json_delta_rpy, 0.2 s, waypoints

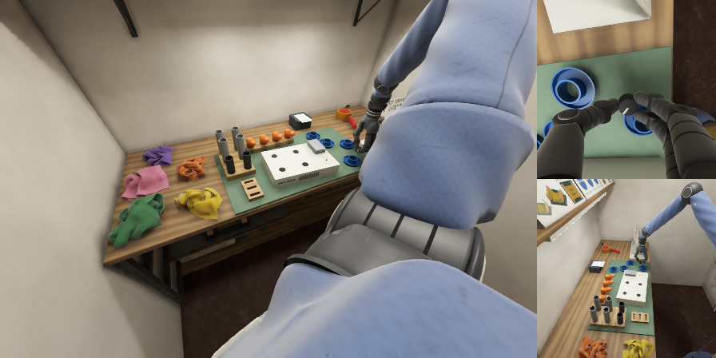R 323 -994 75, 1 -1 -100, -84 55 -1, 21, tips 0 -22 176, 15 21 178, -15 23 178. Base. Head -46 44. Camera 110 -69 630, 50 -51 -70, -72 -70 0

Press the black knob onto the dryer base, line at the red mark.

{"arm": {"position": {"x": 11.9, "y": 37.7, "z": 21.6}, "rotation": {"roll": 0.2, "pitch": 0.2, "yaw": -8.4}, "grip": 0.04, "thumb": {"thumb_x": 0.0, "thumb_y": 19.5, "thumb_z": -7.5}, "index": {"index_x": 0.0, "index_y": -18.0, "index_z": -6.5}, "middle": {"middle_x": 0.0, "middle_y": -15.0, "middle_z": -5.5}}}
